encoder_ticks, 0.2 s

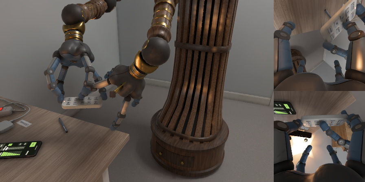R joints 24 55 -67 62 57 -51 -58, 958 -67 189, 50 41 -76, -4 89 45, 121, tips 0 -84 179, 114 10 176, 0 56 178, -56 0 178. L joints -31 70 107 48 -46 -83 110, 827 -35 113, 2 -67 -74, 80 -44 41, 195, tips 0 110 179, 110 0 179, 0 -110 179, -110 0 179. Torso joints 449. Camera 1328 435 485, -74 -51 -44, -56 83 -2
2325,2672,1286,2751,2693,1470,1389,121,0,-84,179,114,10,176,0,56,178,-56,0,178,1692,2843,3268,2598,1527,1107,3303,195,0,110,179,110,0,179,0,-110,179,-110,0,179,449

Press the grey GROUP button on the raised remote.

2325,2673,1286,2751,2694,1470,1389,106,0,-68,180,86,-5,184,0,56,178,-56,0,178,1695,2835,3269,2587,1531,1117,3302,195,0,110,179,110,0,179,0,-110,179,-110,0,179,449
